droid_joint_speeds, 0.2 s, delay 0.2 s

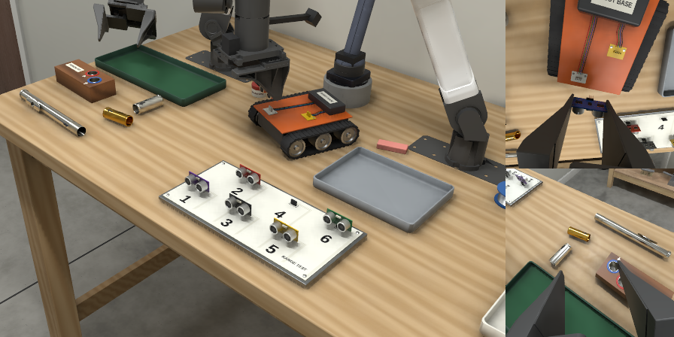R joints -54 -14 139 52 40 83, 301 -362 117, 63 43 -65, 65 -75 14, 75. L joints 54 26 76 78 90 34, 247 0 107, 1 -1 -100, 35 94 -1, 44. Camera 1038 653 603, -63 -55 -54, -67 74 2

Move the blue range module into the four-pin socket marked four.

[0.00, 0.00, 0.00, 0.00, 0.00, 0.00, 0.00, -0.57, -0.10, 0.13, -0.03, 0.00, -0.24, 0.55]
